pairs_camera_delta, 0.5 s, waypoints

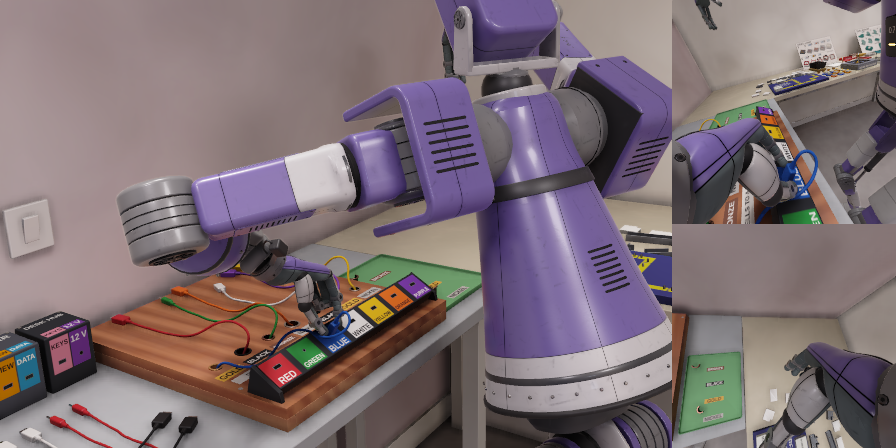R 267 -329 1750, 13 97 -19, -19 21 96, 96, tips 15 -12 123, 21 106 124, 4 106 125, -13 107 122. L -11 164 1339, 37 92 9, -60 32 -73, 13, tips 16 -28 124, 15 -67 125, 7 -44 69, -10 -41 65. Base. Camera 645, -5 -96 -29

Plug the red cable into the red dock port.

R: position x=+0 y=+0 z=+0 thumb thumb_x=+0 thumb_y=+0 thumb_z=+0 | L: position x=-15 y=-37 z=-4 rotation rx=-0.5 ry=+0.0 rz=+0.2 grip=+3 thumb thumb_x=-1 thumb_y=+2 thumb_z=+0 index index_x=+0 index_y=-1 index_z=+0 middle middle_x=+0 middle_y=+0 middle_z=+4 ring ring_x=+0 ring_y=+0 ring_z=+0
